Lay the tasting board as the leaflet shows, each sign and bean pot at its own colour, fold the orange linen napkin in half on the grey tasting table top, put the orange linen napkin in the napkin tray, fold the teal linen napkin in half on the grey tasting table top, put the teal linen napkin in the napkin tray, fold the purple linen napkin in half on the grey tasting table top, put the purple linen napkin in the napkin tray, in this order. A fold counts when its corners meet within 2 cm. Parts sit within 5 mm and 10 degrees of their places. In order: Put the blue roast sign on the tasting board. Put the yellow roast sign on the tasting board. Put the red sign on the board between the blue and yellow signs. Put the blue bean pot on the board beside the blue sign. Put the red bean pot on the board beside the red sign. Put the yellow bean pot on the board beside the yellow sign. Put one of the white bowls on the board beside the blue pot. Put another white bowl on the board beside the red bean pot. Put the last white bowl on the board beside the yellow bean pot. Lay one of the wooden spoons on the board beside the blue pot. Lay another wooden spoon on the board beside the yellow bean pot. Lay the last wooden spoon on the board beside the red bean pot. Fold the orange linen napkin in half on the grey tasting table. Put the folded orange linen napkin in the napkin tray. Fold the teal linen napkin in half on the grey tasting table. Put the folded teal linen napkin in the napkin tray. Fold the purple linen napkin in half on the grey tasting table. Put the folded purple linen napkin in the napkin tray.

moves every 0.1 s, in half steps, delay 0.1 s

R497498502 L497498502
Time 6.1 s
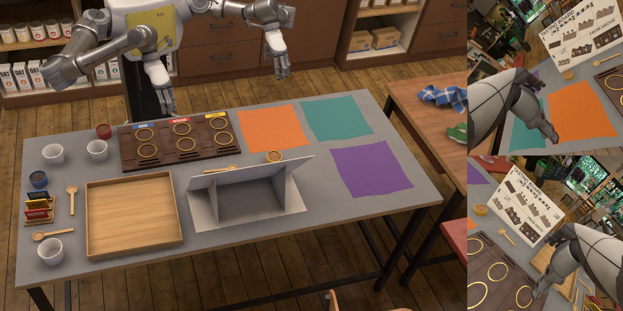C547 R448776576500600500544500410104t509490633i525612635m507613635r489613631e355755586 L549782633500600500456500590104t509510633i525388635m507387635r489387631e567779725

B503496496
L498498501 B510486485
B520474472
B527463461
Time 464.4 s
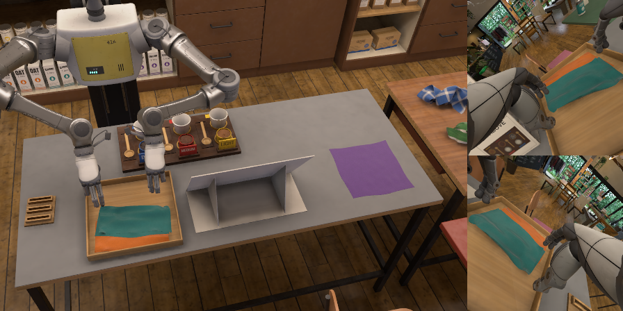C547 R392823505502600493525493404083t511502634i525601636m507601635r489543571e305737553 L439820516501600497484503599054t513484634i526414635m506414635r489457571e502779602

L500498503500500500500
hold
Rt501503500m500498500 Lt500498500i500502500m500502500
R499494508t501507501i500496500m500495500 L500496507t500497500i500501500m500501500
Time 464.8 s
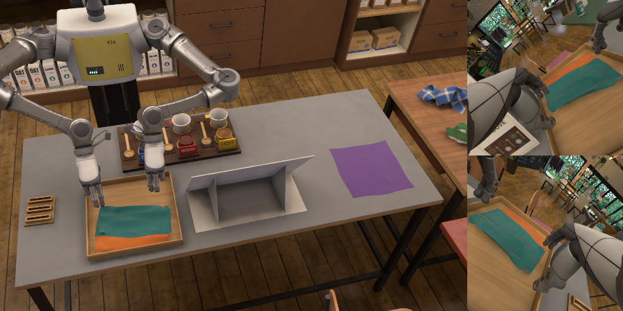C547 R392823505502600493525493404083t511502634i525601636m507601635r489543571e305737553 L439819516501600497485503599054t513484634i526414635m506414635r489457571e502779602

R499490516501500502500t502510501i500493500m500492500 L501492514t501489499i500505500m500505499r500500498
R500484527503500500500t502511500i500490500m500490500 L502488526t500498500i500502500m500502500r499500500
R502478536503498500500t502509500i500490500m500489500 L503486538500498500500t500494500i500504500m500504500r500500499
R502470546503498500500t500502500i500490500m500495500 L505482546t499504501i500499500m500499501r500500501
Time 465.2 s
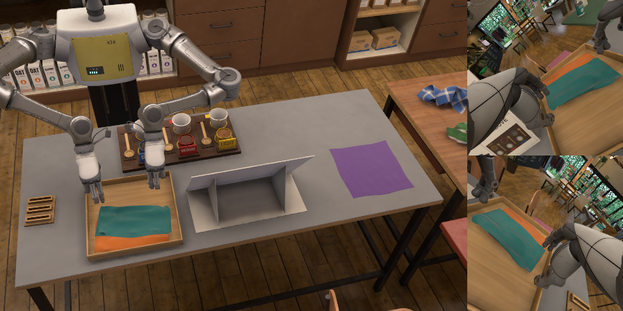C547 R392822507502600494525494403068t512510634i525595636m507594635r489543571e304735554 L440818518501600497485503599044t514478633i526418635m506417635r489457570e504778604

R503468550504498502500t500502500i500496500m500495500e501468512 L504478552
R503470548504498502500t500503500i500496500e504468512 L504480549
R503474540504498502500 L504484542503498500500
R500482530t500505499i500495499m500497499r500500499 L503490530
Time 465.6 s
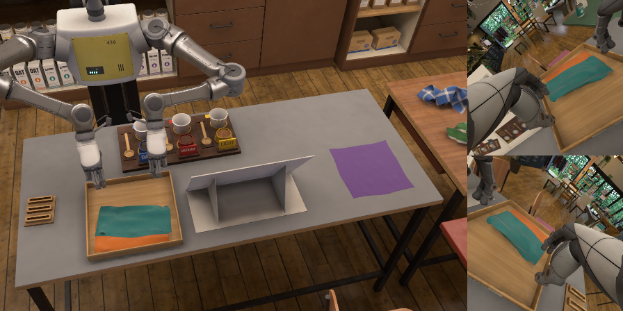C547 R393816518501600496527496404052t513516634i525585636m507584635r489543571e303729556 L441814529501600496484504599047t513481634i526417635m506417636r489457571e508777608

R500488520503500500500t500501500i501500500m500499500r500501500 L500492520e509486508
L500496510e501492502
R499496506i500502500m500501500
hold
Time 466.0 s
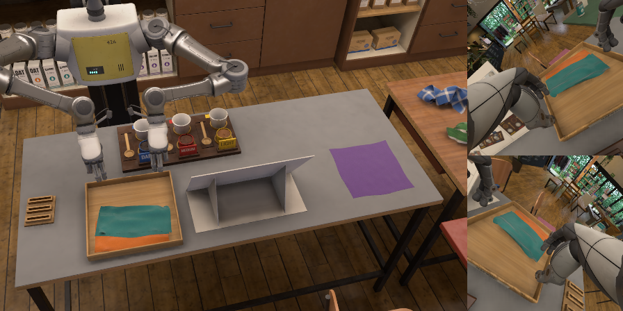C547 R393813522501600498527497404046t513519634i526582635m507582635r489544571e303727557 L441813533500600497483503598048t513481634i526417635m506417636r489457571e510774610

hold
Rr500499500
B500503500
B500507500
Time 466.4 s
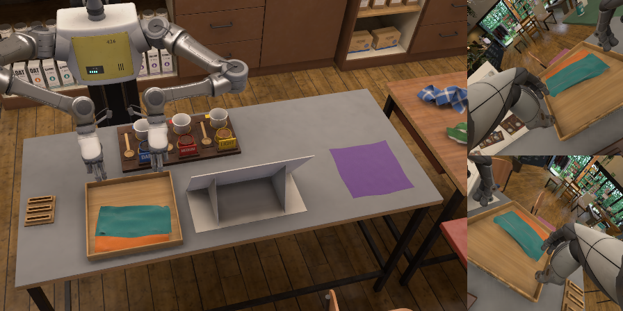C547 R393813522501600498527498404048t513518634i525583635m507583635r489543571e303727557 L441813533500600498483502598048t513481634i526417635m506417636r489457571e510775610

B499512500
B499517500
B499523501
B499528501
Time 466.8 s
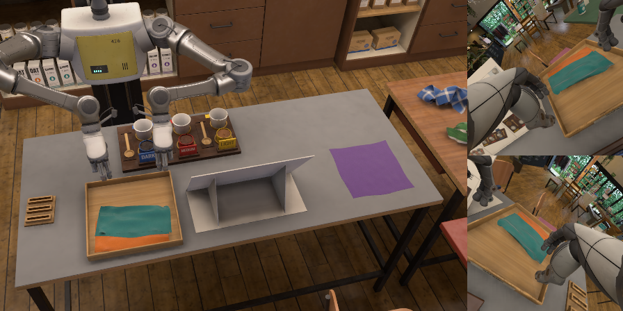C547 R397813523501600498527498404048t513518634i525583635m507583635r489543571e308727559 L445813534501600498483502598048t513481634i526417635m506417636r489457571e515775612

B499533501
B499538501
B498542501
B498546501
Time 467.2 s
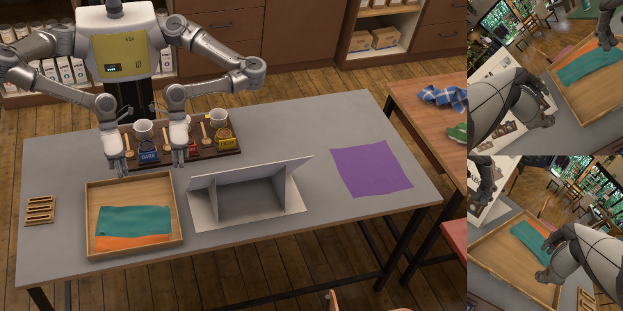C547 R413813527501600498528498404048t513518634i525583635m507583635r489543571e321727562 L461813538501600498482502598048t513481634i526417635m506417636r489457571e528775615

B498551501
B498555501
B498558501
B497561501
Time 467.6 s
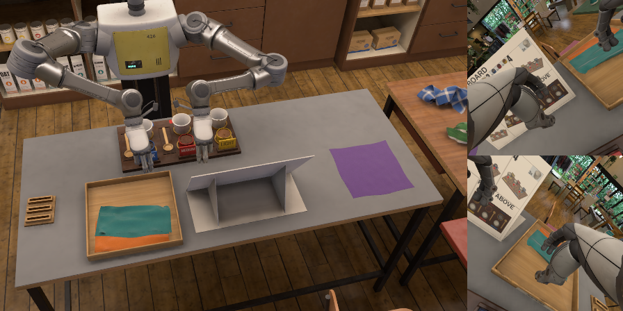C547 R435813533501600498528498404048t513518634i525583635m507583635r489543571e342727567 L483813545500600498482502598048t513481634i526417635m506417636r489457571e549775621

B497564501
B497567501
B497570502
B497572502
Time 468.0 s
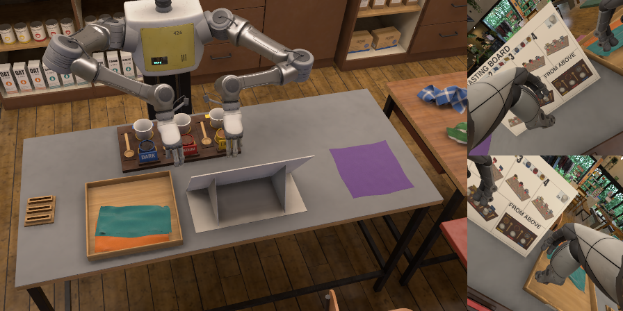C547 R462813541501600498528498404048t513518634i525583635m507583635r489543571e368726574 L510813552501600498482502598048t513481634i526417635m506417636r489457571e575775629

B497573502
B497575501
B497576501
B497577502
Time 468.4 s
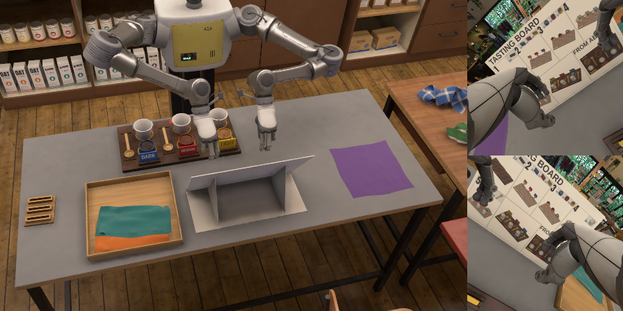C547 R493813549501600498529498404048t513518634i525583635m507583635r489543571e399727582 L541813561500600498481502598048t513481634i526417635m506417636r489457571e605775638

B497577502
B497576502
B497576502
B497575501
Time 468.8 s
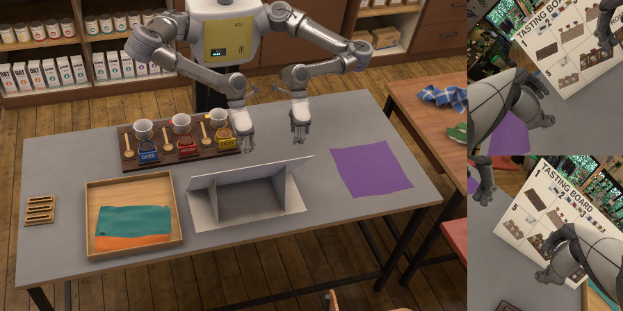C547 R525813559501600498529498404048t513518634i525583635m507583635r489543571e431727591 L573813570500600498481502598048t513481634i526417635m506417636r489457571e637775648

B497575501
B497573502
B497571502
R498498501 B497569501
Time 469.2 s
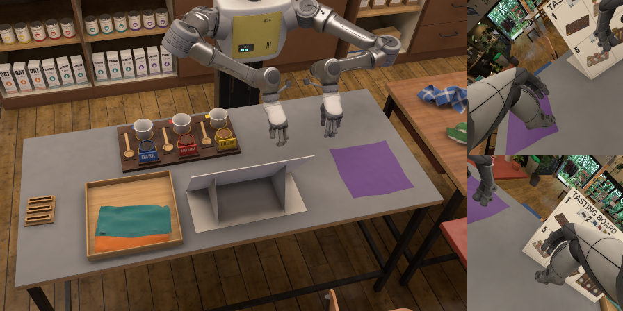C547 R556813567501600498530498405048t513518634i525583635m507583635r489543571e462727599 L604813580500600498480502598048t513481634i526417635m506417636r489457571e668775657

B497566501
B497563501
B497560502
B498557502
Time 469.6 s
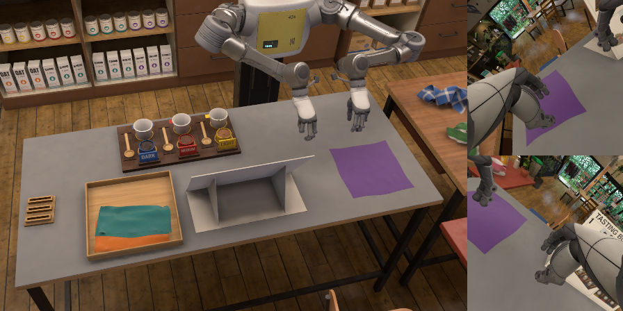C547 R583813575501600498530498405048t513518634i525583635m507583635r489543571e490726607 L631813588500600498480502598048t513481634i526417635m506417636r489457571e695775666

B498553501
B498549501
B498544501
B498540501
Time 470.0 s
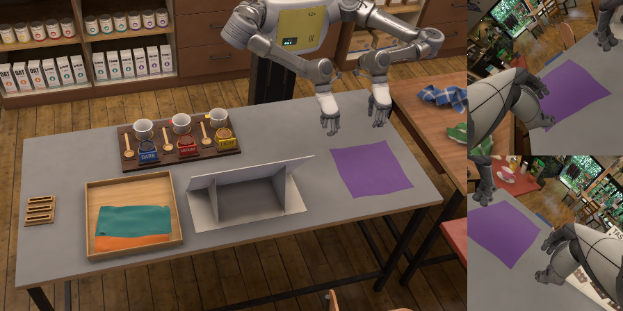C547 R605813582501600498530498405048t513518634i525583635m507583635r489543571e512727613 L653813594500600498480502598048t513481634i526417635m506417636r489457571e717775673

B499536500
B499531500
B499526501
B499520501
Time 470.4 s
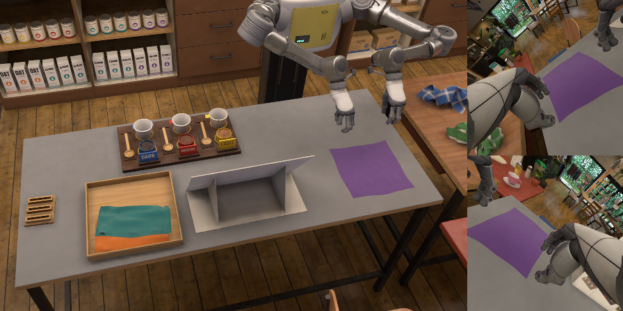C547 R619813586501600498530498405048t513518634i525583635m507583635r489543571e527726618 L667813599500600498480502598048t513481634i526417635m506417636r489457571e732775677

B499515500
B500510500
B500505500
hold
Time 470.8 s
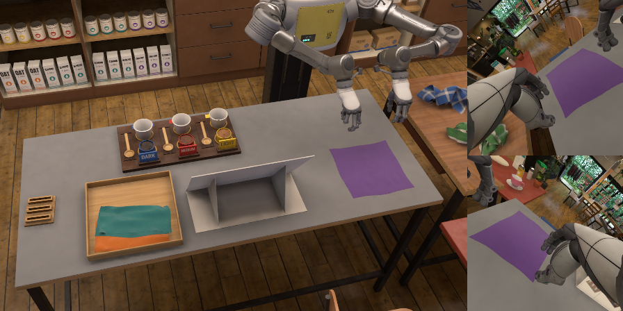C547 R625813588501600498531498405048t513518634i525583635m507583635r489543571e534727620 L673813600500600497479503598048t513481634i526417635m506417636r489457571e739775680

hold
hold
hold
hold
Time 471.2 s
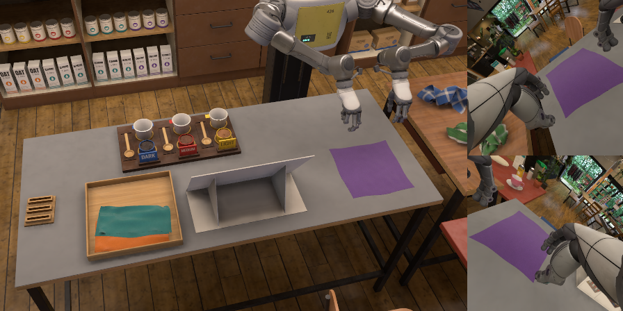C547 R625813588501600498531498405048t513518634i525583635m507583635r489543571e534726620 L673813600500600498480502598048t513481634i526417635m506417636r489457571e739775680

Rt498488499i500490500m500490500
Rt498486500i501493501m500492502
Ri500493501m500492501
Rt499495500i499492500m500490500
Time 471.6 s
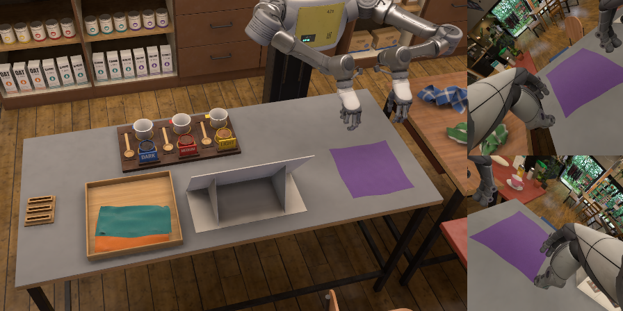C547 R625813588501600498531498405052t511507634i526576636m507575636r489543571e534726620 L673813600500600498479502598048t513481634i526417635m506417636r489457571e739775680

Ri499490499m500491499
hold
hold
hold
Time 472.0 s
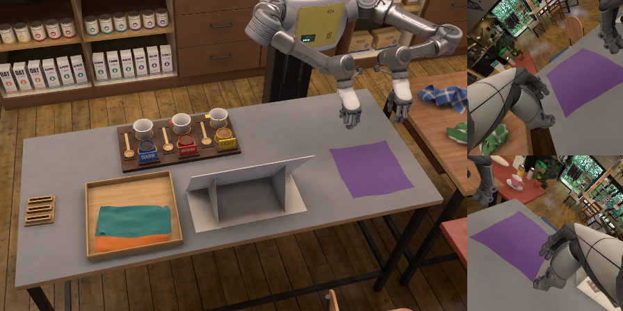C547 R625813588501600498531498405045t511504634i525566635m507566636r489543571e534726620 L673813600500600498479502598048t513481634i526417635m506417636r489457571e739775680

hold
Lt498515499i500508501m500510500
Li501507501m500509501
Li500508501m500510501
Li499510499m500510499
